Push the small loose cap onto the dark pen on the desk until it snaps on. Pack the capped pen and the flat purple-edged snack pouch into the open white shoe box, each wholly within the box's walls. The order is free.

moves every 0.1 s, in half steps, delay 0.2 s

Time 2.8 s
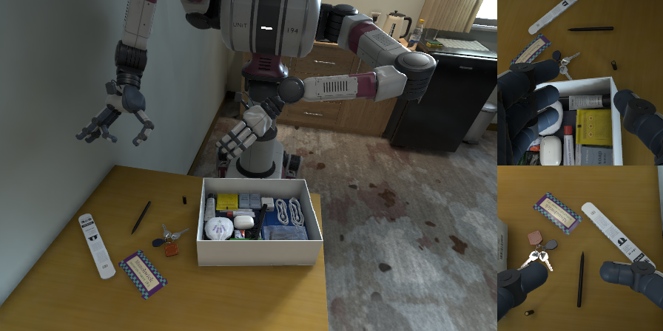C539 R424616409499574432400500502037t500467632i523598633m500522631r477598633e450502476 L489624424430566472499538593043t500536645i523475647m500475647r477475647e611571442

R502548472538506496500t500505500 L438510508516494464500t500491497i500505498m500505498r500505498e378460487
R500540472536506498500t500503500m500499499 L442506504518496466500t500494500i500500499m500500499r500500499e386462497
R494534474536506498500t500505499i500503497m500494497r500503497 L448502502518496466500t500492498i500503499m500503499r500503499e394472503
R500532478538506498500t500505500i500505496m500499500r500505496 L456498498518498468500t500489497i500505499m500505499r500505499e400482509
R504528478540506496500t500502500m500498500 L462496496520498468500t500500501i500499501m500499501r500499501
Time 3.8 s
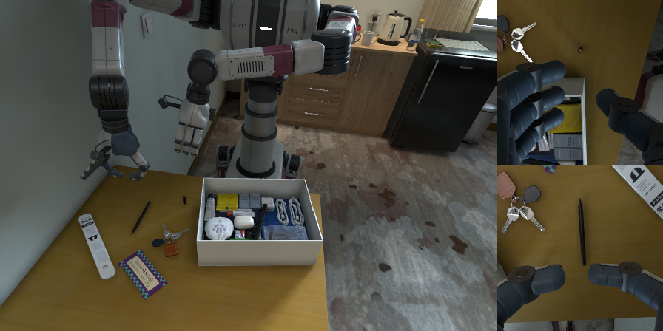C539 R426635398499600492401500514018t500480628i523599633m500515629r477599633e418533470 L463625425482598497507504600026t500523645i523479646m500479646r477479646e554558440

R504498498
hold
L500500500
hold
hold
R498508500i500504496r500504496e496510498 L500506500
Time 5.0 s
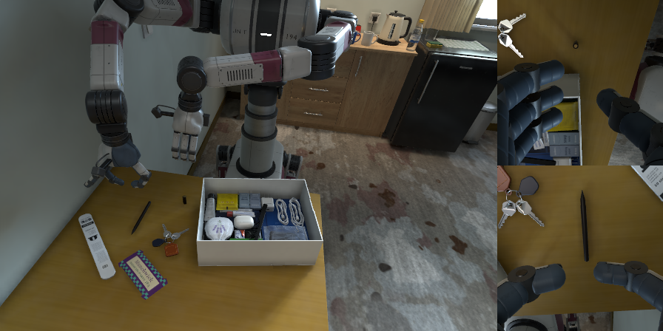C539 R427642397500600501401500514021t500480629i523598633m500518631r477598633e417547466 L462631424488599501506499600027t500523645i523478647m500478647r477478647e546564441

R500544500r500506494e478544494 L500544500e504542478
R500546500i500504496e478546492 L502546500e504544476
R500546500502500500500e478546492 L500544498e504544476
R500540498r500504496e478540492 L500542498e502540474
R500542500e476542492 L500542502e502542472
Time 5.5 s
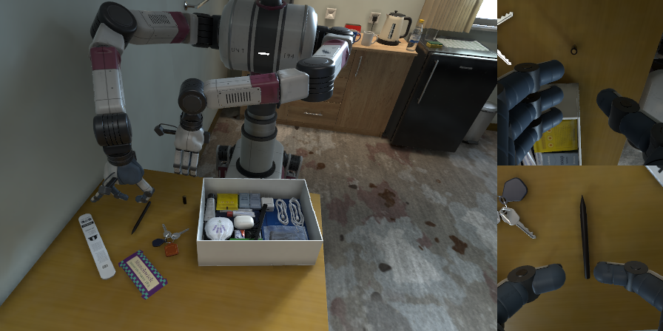C539 R427657397500600501401500514021t500480629i523598633m500518631r477599632e410563464 L462646424488599502506498600027t500523645i523478647m500478647r477478647e547579435

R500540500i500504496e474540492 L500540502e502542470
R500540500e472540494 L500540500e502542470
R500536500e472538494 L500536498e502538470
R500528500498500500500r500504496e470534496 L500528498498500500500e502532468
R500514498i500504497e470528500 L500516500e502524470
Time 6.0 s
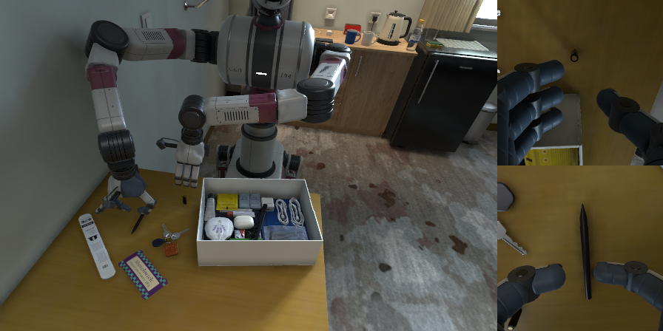C539 R427668397500600502401500514021t500480629i523597634m500518631r477598633e403574462 L462657424488599502506498600027t500523645i523478647m500478647r477478647e548590427

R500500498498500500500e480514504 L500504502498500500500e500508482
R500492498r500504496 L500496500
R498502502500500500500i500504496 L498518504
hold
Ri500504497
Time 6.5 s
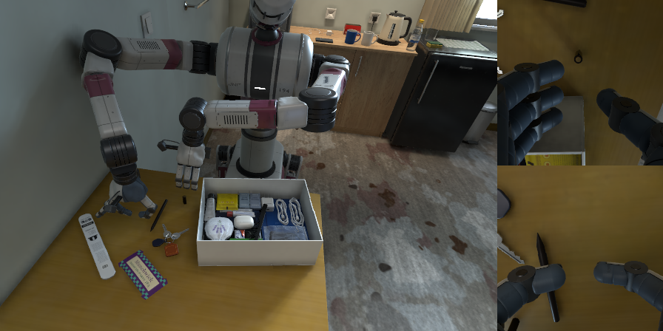C539 R427669396500600500401500514021t500480629i523599632m500518631r477598633e400576462 L462657424488599499506502600027t500523645i523478647m500478647r477478647e549590424

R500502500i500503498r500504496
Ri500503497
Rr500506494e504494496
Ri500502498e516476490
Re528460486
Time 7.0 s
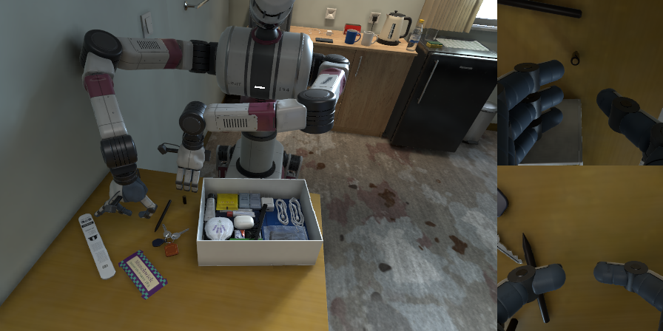C539 R427670397500600501401500514021t500480629i523601631m500518631r477598633e400576462 L462660424488599501506500600027t500523645i523478647m500478647r477478647e548592423

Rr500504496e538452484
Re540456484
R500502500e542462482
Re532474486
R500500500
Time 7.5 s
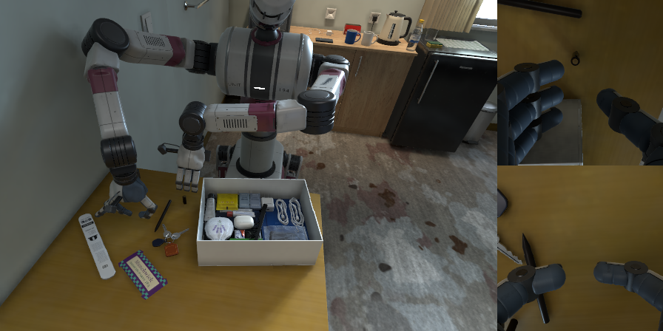C539 R427670397500600501401500514021t500480629i523601631m500518631r477599633e407567459 L462660424488599501506500600027t500523645i523478647m500478647r477478647e548592423

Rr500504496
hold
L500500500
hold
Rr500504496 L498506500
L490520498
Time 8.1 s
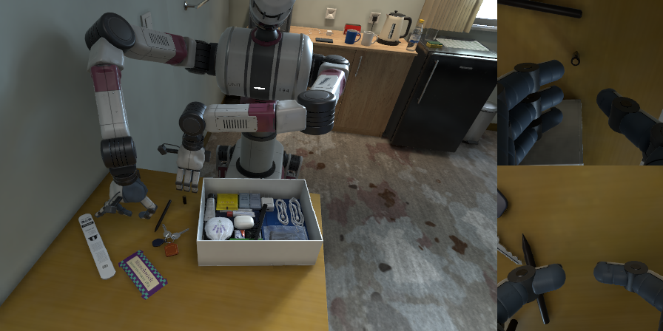C539 R427670396500600501401500514021t500480629i523601631m500518631r477598633e411564457 L462660424488599501506500600027t500523645i523478647m500478647r477478647e548592423

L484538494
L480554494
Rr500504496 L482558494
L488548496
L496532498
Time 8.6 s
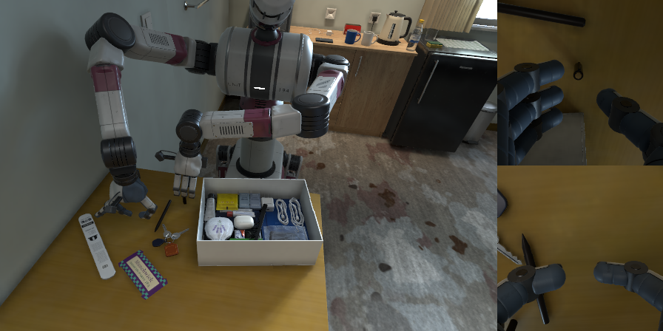C539 R427670396500600501401500514021t500480629i523601631m500518631r477598633e411564457 L460667423488599501506499600027t500523645i523478647m500478647r477478647e545596425

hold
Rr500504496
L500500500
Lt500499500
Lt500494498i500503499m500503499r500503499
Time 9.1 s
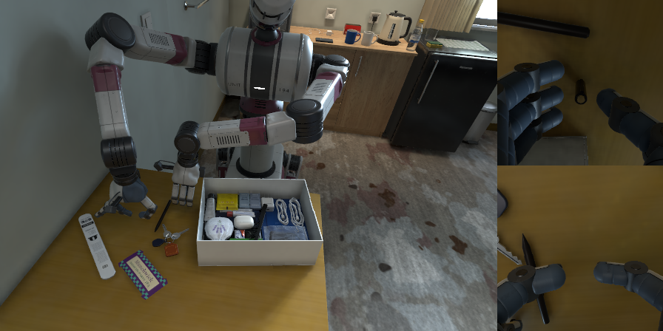C539 R427670396500600501401500514021t500480629i523601630m500518631r477597634e411564457 L458674422488599501506500600027t500523645i523478647m500478647r477478647e543601426

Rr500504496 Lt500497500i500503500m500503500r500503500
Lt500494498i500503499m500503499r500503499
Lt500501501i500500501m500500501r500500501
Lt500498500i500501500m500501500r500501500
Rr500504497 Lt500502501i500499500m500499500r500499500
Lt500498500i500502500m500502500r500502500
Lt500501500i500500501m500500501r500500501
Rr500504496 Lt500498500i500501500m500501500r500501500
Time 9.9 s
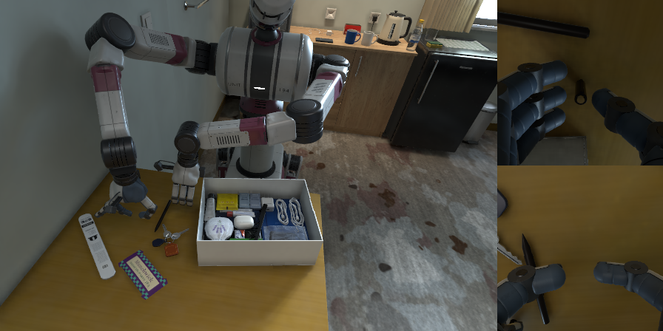C539 R427670396500600501401500514021t500480629i523601630m500518631r477598633e411564457 L458674423488599501506500600021t500519644i523481646m500481646r477481646e543601426

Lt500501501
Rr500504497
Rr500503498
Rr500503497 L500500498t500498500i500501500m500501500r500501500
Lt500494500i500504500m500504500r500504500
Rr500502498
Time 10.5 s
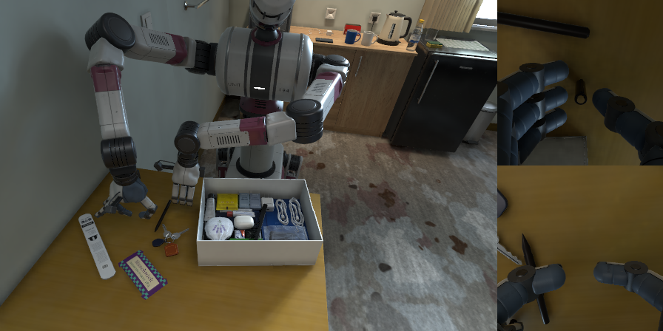C539 R427670396500600501401500514021t500480629i523601630m500518631r477602630e411564457 L458674422488599501506500600020t500520645i523482646m500482646r477482646e543601426

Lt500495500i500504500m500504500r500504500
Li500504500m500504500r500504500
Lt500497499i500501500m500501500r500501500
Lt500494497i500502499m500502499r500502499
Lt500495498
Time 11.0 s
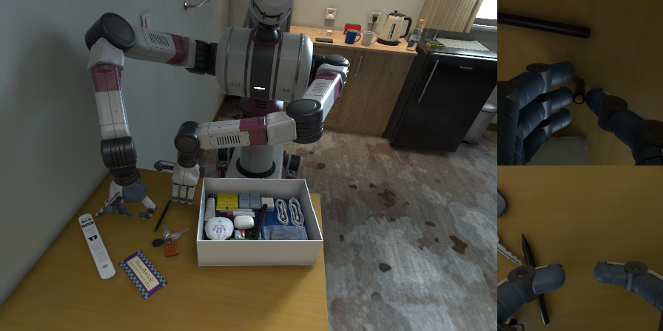C539 R427670396500600501401500514021t500480629i523601630m500518631r477601631e411564457 L458674422488599501506500600010t500514645i523487646m500486647r477487646e543601426

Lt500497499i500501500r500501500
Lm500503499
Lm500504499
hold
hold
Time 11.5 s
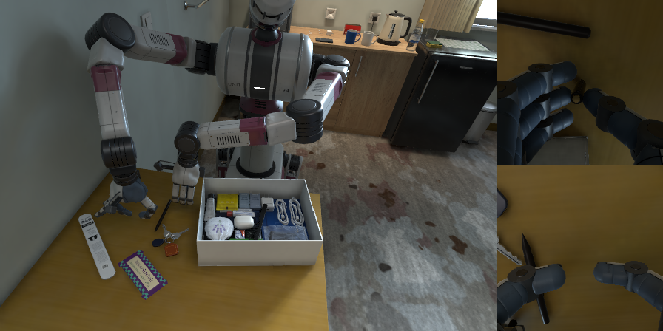C539 R427670396500600501401500514021t500480629i523601630m500518631r477601631e411564457 L458674422488599501506500600008t500512644i523488646m500485646r477488646e543601426

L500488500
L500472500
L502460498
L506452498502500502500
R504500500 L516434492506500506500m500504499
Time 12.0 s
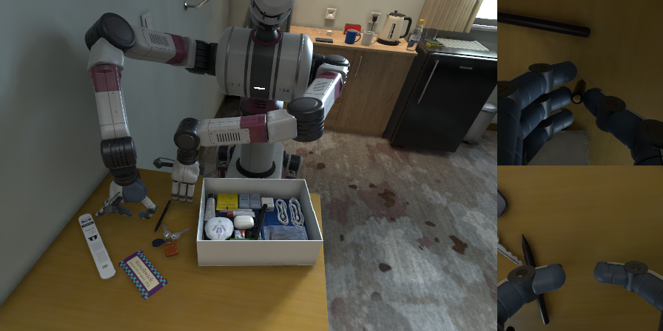C539 R427670396500600501401500514021t500480629i523601630m500518631r477601631e411564457 L458669422488599501506500600008t500512644i523488646m500486646r477488646e544598425

R510500500 L528416482508498510500
R520498502 L540410478512496512500t500497500i500501500r500501500
R526498504 L550412474514496514500t500497499
R534498504498502500500 L560418470518494518500t500496499m500505499
R538496506 L566426468522490518500
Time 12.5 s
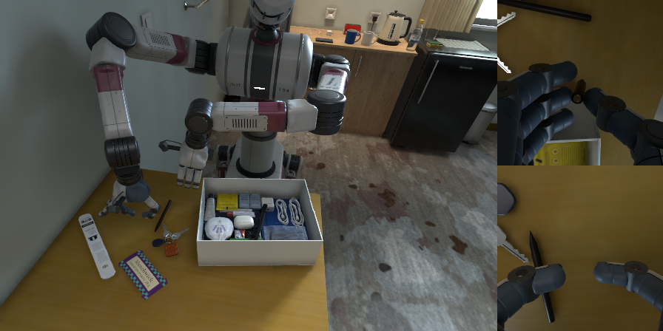C539 R430670397500600501401500514021t500480629i523601630m500518631r477601631e412564457 L465651419480598507504494600008t500512645i523489646m500486647r477489646e554591422

R538498506e524484492 L568438468524488518500i500501500m500505498r500501500
R532504506 L564452470520490516500
R526508506 L548468478514494510500t500497499m500505498
R518510504 L530480486508496506500t500498500m500504499
R510508502 L512490494i500499500r500499500
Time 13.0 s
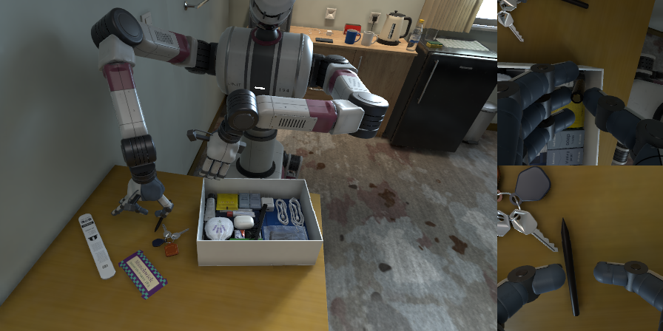C539 R439671399499600500401499515021t500480629i523601630m500518631r477601631e418560455 L482634411463590521498476597007t500511645i523490646m500486647r477490646e580590418

R508506502
Lt500499499m500503499
hold
L500500500i500499500r500499500
hold
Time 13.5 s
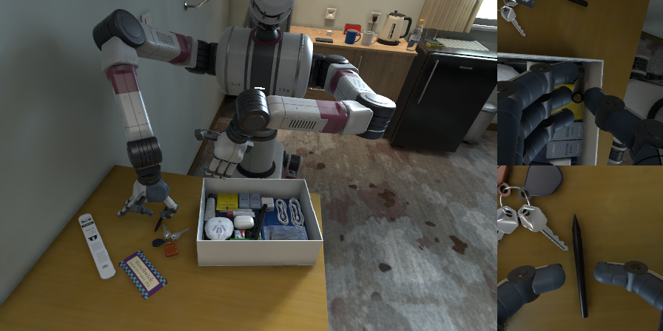C539 R441672399500600500401500515021t500480629i523601630m500518631r477601631e419561454 L484632410462590522497475597008t500512645i523489646m500486647r477489646e582590418

Lt500497499i500501500m500504499r500501500
R500506502 Lt500496499m500505499
R502518508 Lt500495498m500505498
R504532514
R504544516 Lt500497499m500504498
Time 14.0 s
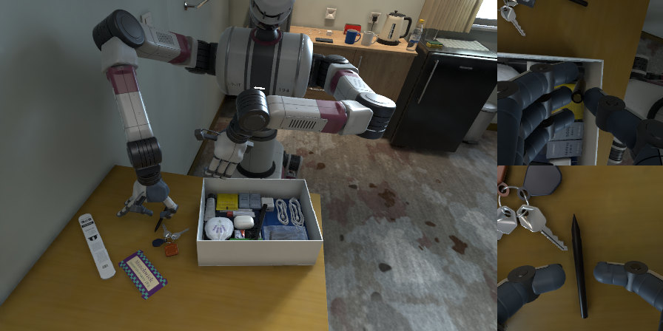C539 R441673399500600500401500515021t500480629i523601630m500518631r477601631e418561454 L484632410462590522497475597007t500512645i523489646m500486647r477489646e582590418

R502544514 Lt500498500
R500534506 Lm500504499
R500520502
R500508500 Lt500498499i500499500r500499500
Lt500499499m500503499
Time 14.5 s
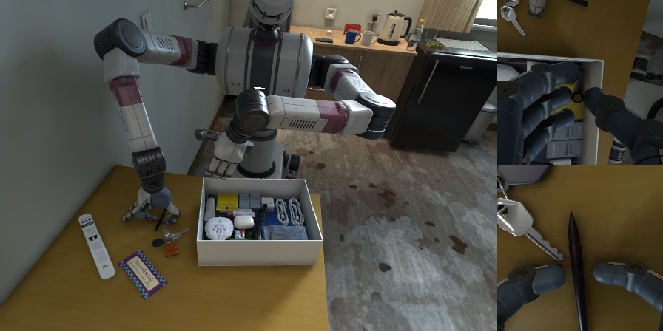C539 R442682402500600500401500515021t500480629i523601630m500518631r477601631e419565451 L484632410462590522497475597008t500512645i523490646m500486647r477490646e582590418

hold
Rt500505500i500501499m500495500r500501499
hold
Lt500497499m500504499
Rt500503501m500496501 Lt500496499i500501500r500501500
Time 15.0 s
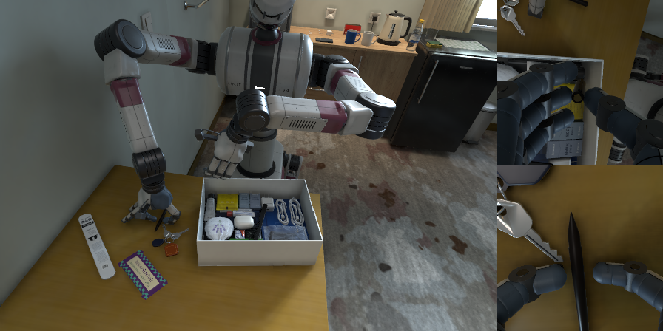C539 R442683402500600500401500515015t500482628i523601631m500515630r477601631e419566451 L484632410462590522497475597008t500512645i523489646m500486647r477489646e582590418

Rt500503501m500496501r500502498
Rm500496500 Lm500505498
Rt500504500m500495500 Lt500498499m500504498
Rt500504500m500495500 Li500499500r500499500
Rt500501499m500496498r500502498 Lt500499500m500503499
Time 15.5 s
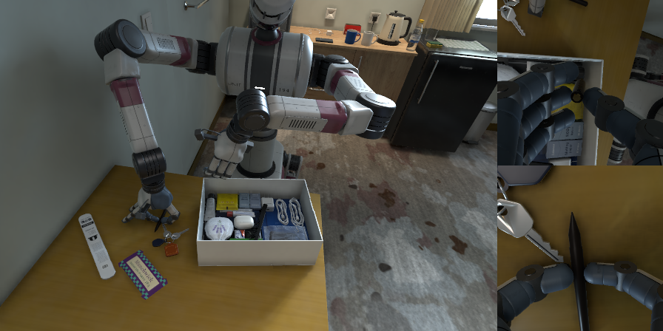C539 R442682402500600500401500515006t500486629i523601631m500510630r477601631e419566451 L484632410462590522497475597007t500511645i523490646m500486647r477490646e582590418

Rt500506495i500499501m500488492r500499501
Rt500511492i500496503m500481486r500496503
Rt500512492i500493506m500481486r500493505 Lt500498499
Rt500511494m500484490r500493506
Rt500510495
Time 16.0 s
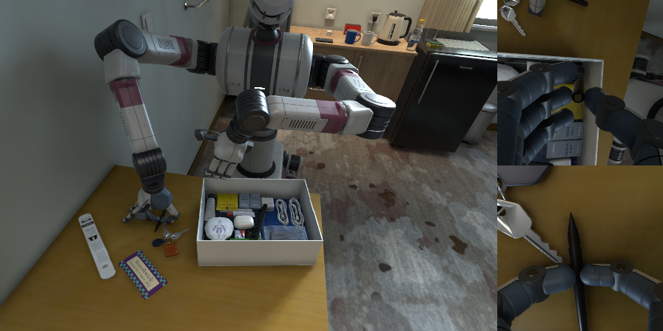C539 R442683402499600500401499515003t500488628i523600632m500508629r477599632e419566451 L484632410462590522497475597008t500512645i523489646m500486647r477489646e582590418

Ri500493505r500494505
Rr500494505 Lm500504499
hold
R502502500t500510494i500494505m500482488r500494504
R502490500 L498500498
R504478500498498496500t500512493i500493505m500480487r500494504 L498502496500502500500
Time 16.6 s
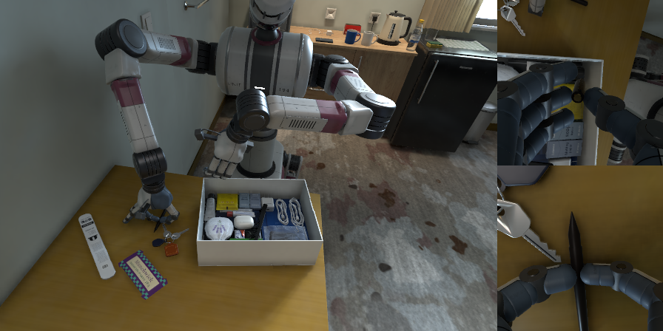C539 R441682402498600500401498515002t500488628i523597634m500508630r477597634e420565451 L484632410462590522497475597008t500512645i523489646m500486647r477489646e582590418

R518466504492494494500m500480486r500493504 L496502492502504502500
R532460508484490492500t500513492i500497502m500479485r500493504 L496502490502504502500
R538458510478486490500t500514491i500496503m500478484r500493504e502450526 L494500488502506502500
R538460510474482488500i500495503r500493504 L492496486504508502500
R536462508472480488500i500498501r500493504 L488492480504508502500
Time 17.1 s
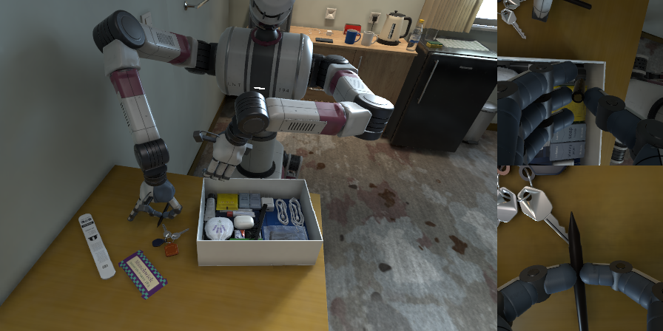C539 R445676403502600494401502511002t500488628i523590639m500508630r477588640e419560454 L483633409462589524499474597008t500512645i523489646m500486647r477489646e581591418

R532464508472480488500 L488486478504510502500
R528466510472480488500i500499500m500478483r500496502 L488482478504510502500
R526470510472480488500i500497501 L490482478504510502500
R526472510472480488500i500496502e630432495 L488480480506510502500
R524470510472480488500i500495502r500499500e654444487 L490480480506512502500
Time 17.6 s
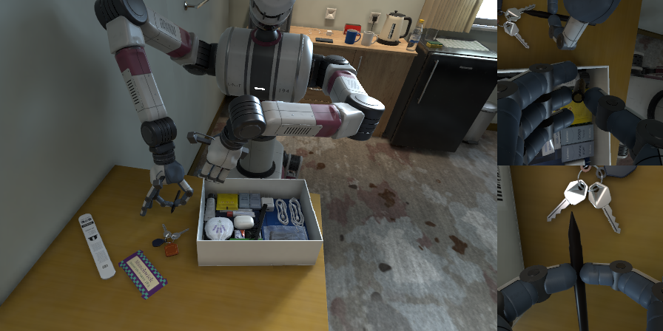C539 R454666405515595471401513492002t500488628i523586641m500508631r477580645e421547462 L481630404462588530508471595008t500512645i523489646m500486647r477489646e575591418

R520468504472480488500e604468495 L490480480504512502500
R516470504470480488500i500496502e546488500 L486482482504510502500
R516474504470480488500 L484484484504510502500
R518472502470480488500 L490486486504508502500
R518472502470480488500 L490490490504508502500
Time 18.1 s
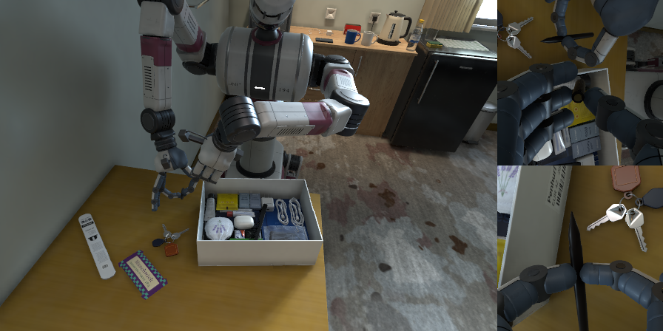C539 R460658407532582453407519470002t500488628i523580644m500508631r477578645e447535461 L478624399464585538518466592008t500512645i523489646m500486647r477489646e564589419

R514472502470482488500 L488496494502508502500
R514474502472480488500 L490500494502506502500
R516474500472480488500 L494502496502504502500
R516474498474482488500 L494504500502504500500
R514476496476484490500 L496506500502504500500
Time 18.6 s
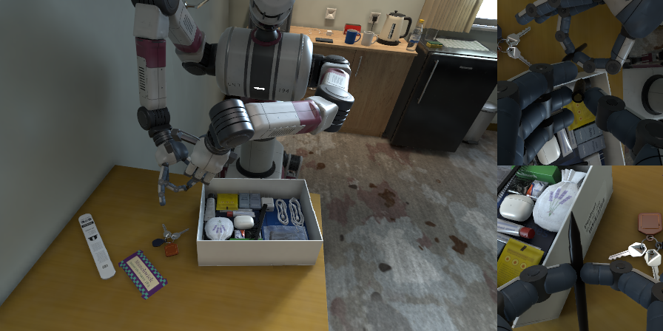C539 R465649407551562440417517447002t500488628i523578645m500508631r477578645e440537461 L475622396465583544526464590008t500512645i523489646m500486647r477489646e555588422

R510482496482488492500 L496506500
R508490496490492496500 L498504500
R504496498496496498500
L500502500
R500500500
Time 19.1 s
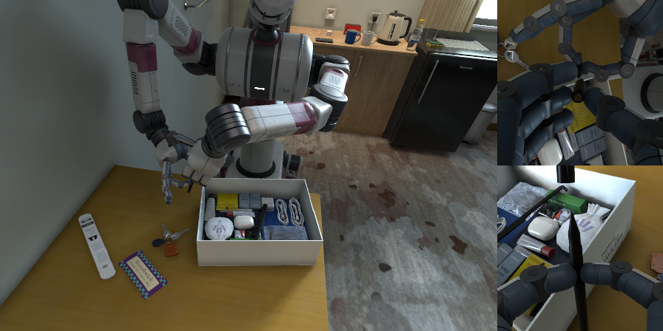C539 R468644406561548437424513436002t500488628i523578645m500508631r477578645e435539461 L474623396466582545528463589008t500512645i523489646m500486647r477489646e552588422

hold
hold
L500502502498500500500
L500506506494498502500
L502508508490496502500
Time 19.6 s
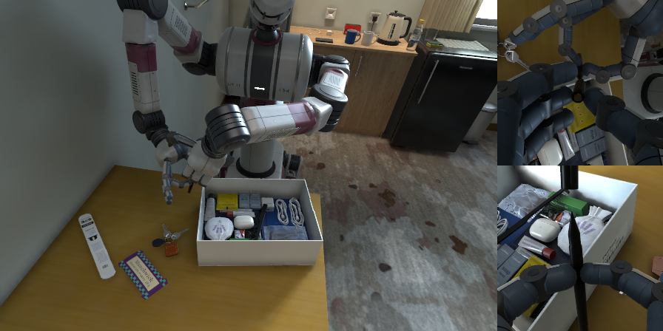C539 R468644406562548437425513436002t500488628i523578645m500508631r477578645e435539461 L474624396466583545528463589008t500512645i523489646m500486647r477489646e553588422

L502508510490496502500
L498512510492498502500
L496516512496498502500
L496520512
L496520510
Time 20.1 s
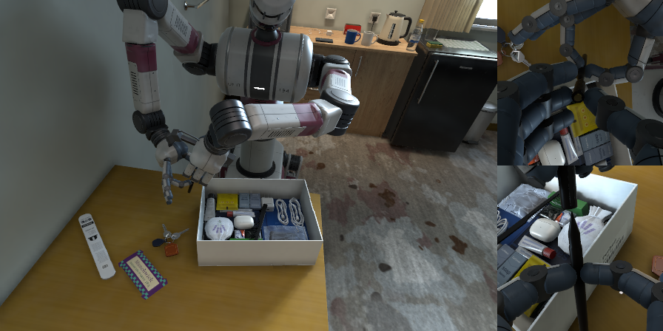C539 R468644406562548437425513436002t500488628i523578645m500508631r477578645e435539461 L473627399464585538526470592008t500512645i523489646m500486647r477489646e560590420

L494522510
L494520510m500503499
Lt500499500m500501500
L500504502t500501500i500499500m500499500r500499500
Lt500502500i500497500m500498500r500497500
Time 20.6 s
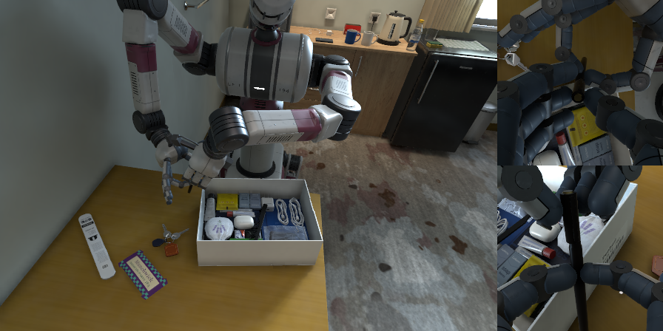C539 R468644406562548437425513436002t500488628i523578645m500508631r477578645e435539461 L472631401463585538526470592008t500512645i523489646m500487647r477489646e561593420

Lt500504500i500496500m500497500r500496500
Lt500505500i500495500m500495500r500495500
Lt500506500m500497500
Lt500504500m500499500
hold
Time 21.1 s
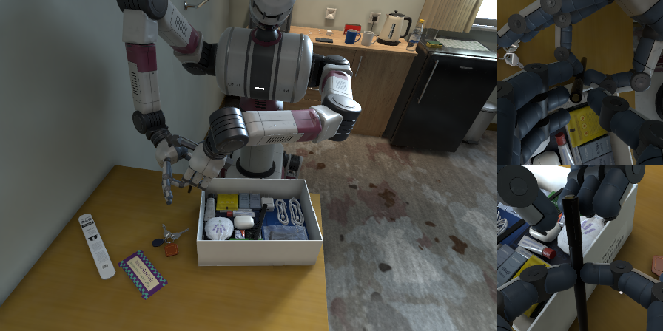C539 R468644406562548437425513436002t500488628i523578645m500508631r477578645e435539461 L472632401463585538526470592016t500516645i523484646m500482647r477484646e562593419

hold
hold
Rt500513492i500499500m500478482 L502498498500498506500
L504494496504496512500
L508492494508492520500
L508492494510488526500
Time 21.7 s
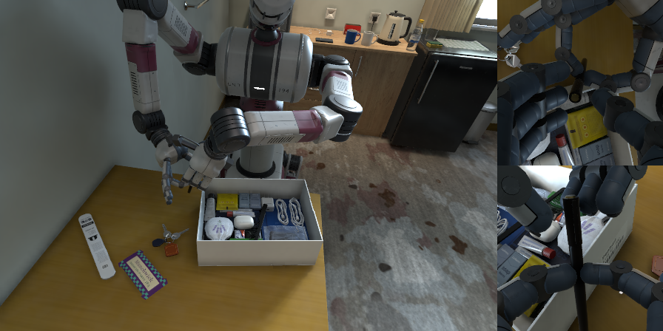C539 R468644406562548437425513436002t500488628i523578645m500508631r477578645e435539461 L472631401461584538525471592019t500519645i523483646m500482647r477483646e563593419

L510490492512488530500
L512490492512488530500
L510490492512488530500
L510490492512488530500
L508490492512488530500
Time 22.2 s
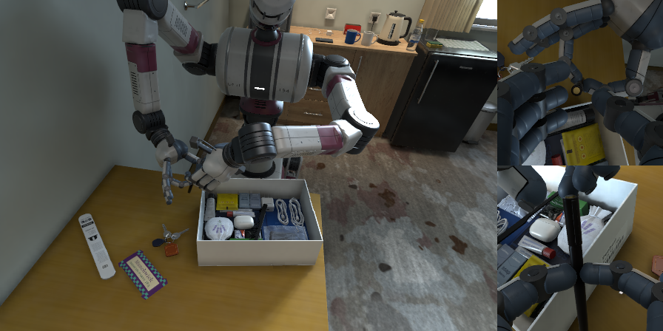C539 R468644406562548437425513436002t500488628i523577645m500508631r477578645e435539461 L474628399438568539524468592019t500519645i523483646m500482647r477483646e575601418

L508490494512488530500
L506492496512488528500
L504492500512488528500
L502492502510490526500
L500494504510490524500
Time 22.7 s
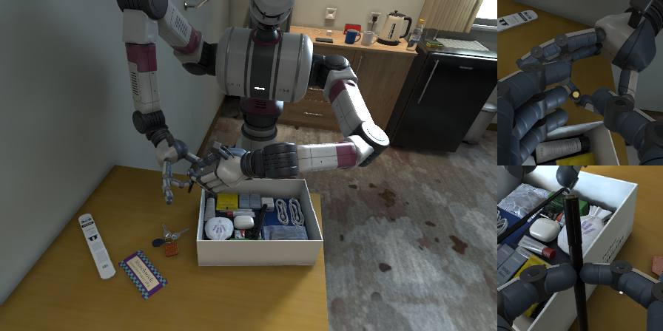C539 R468644406562548437425513436002t500488628i523577645m500508631r477578645e435539461 L476625398419545537522465591019t500519645i523483646m500482647r477483646e586613420

L498494506510490524500
L496496508510490524500
L496494508510492524500
L496494508508492522500
L496496508508492522500
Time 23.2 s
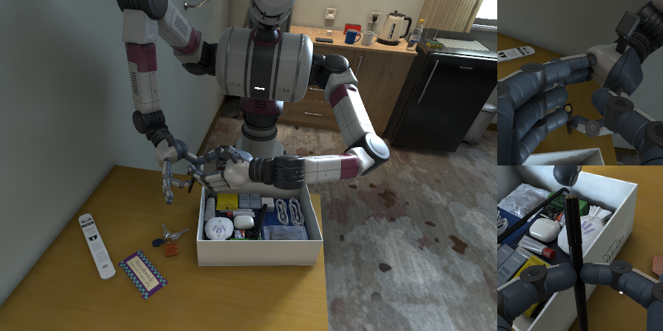C539 R468644406562548437425513436002t500488628i523577645m500508631r477578645e435539461 L475623399408523532522462590019t500519645i523483646m500482647r477483646e592625424

L496496510508492520500
L494504510506494516500
L494510510504496510500
L494514512502498506500
L494516512
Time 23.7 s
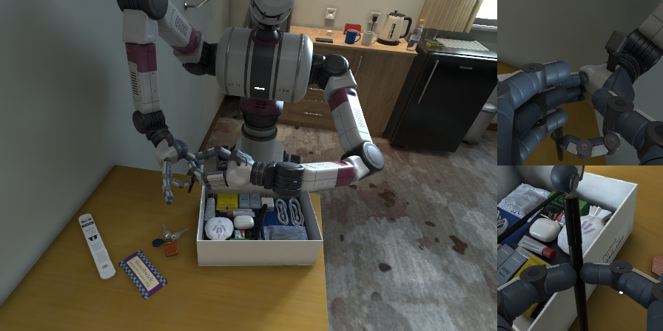C539 R468644406562548437425513436002t500488628i523577645m500508631r477578645e435539461 L474622401404506527523460589019t500519645i523483646m500482647r477483646e594635429

L494520510r500499501
L496522510
L496518508
L498512506
R502492496498500500500 L500498498r500497502
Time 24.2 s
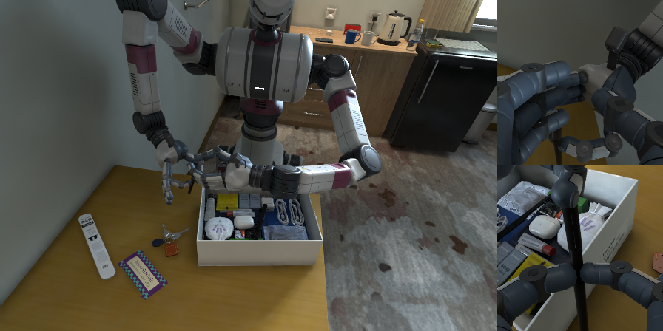C539 R468645407561548437424513436002t500488629i523577645m500508631r477578645e435540461 L473625403403503526523461589019t500519645i523483646m500482647r477484646e594639431

R502494496m500477481 L504486492
L506478490
L506476488
L504486492r500501499
hold
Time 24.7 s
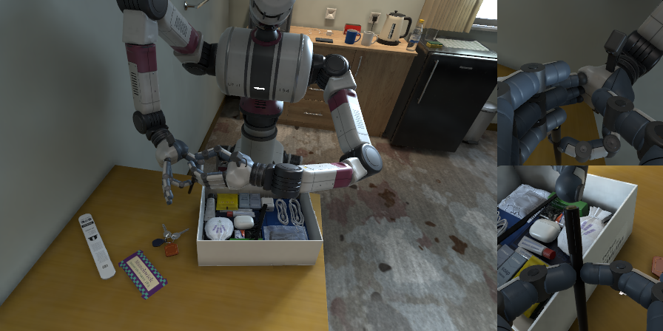C539 R468644406561547437424512436002t500488629i523577645m500508631r477578645e435539461 L474622401404504526523461589019t500519645i523483646m500482647r477481648e594637430

L500498500
hold
hold
L512494494
L528488488
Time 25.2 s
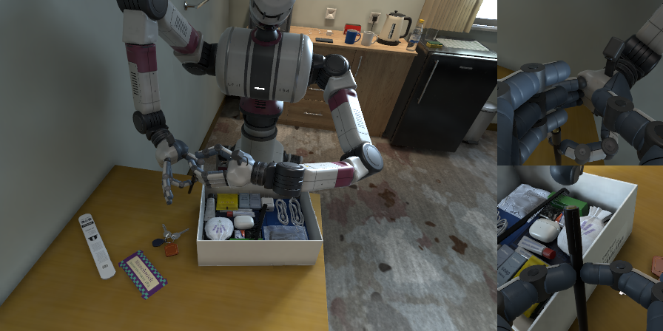C539 R468644406561547437424512436002t500488629i523577645m500508631r477578645e435539461 L474621401404504526523460589019t500519645i523483646m500482647r477483647e594636430

L550488484500496496500
R498498498 L568496486498492492500
R492492486502506498500 L586506493498486486500
R488484470506512494500 L598514499498482482500
R488474454512518490500 L604518503498480480500
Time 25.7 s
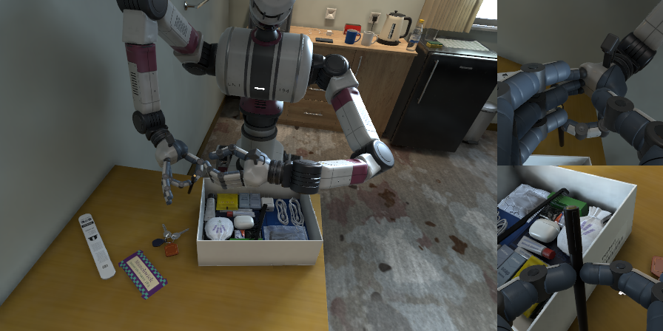C539 R468644406561547437424513436002t500488629i523577645m500508631r477578645e435539461 L486619398403508522518460590019t500519645i523483646m500482647r477483647e602634431

R490468444514524488500 L604520503498478480500
R498468446518528486500 L602522503498478480500
R510472452520530486500 L602522505500478480500
R520474456522528486500 L602522507502476480500
R530478462524526488500 L602522507502476482500
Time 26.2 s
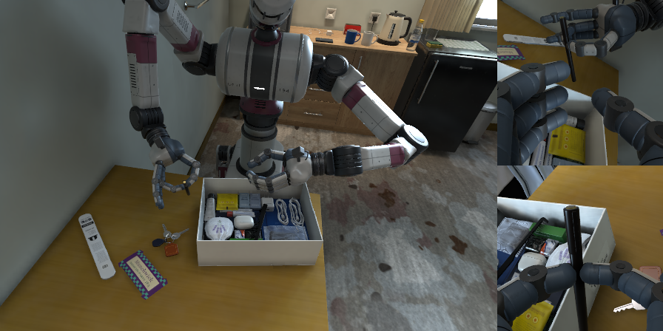C539 R467636392552551431415530457002t500488629i523577645m500508631r477578645e437534465 L516625398404527500489461591019t500519645i523483646m500482647r477483647e634624445

R538482466526524488500 L602524507502476482500
R548486468528522490500 L602524507502476482500
R556492472530518494500 L602522507500474482500
R562498478534514498500 L600522507500474482500
R564506486534508502500 L596520507500476484500
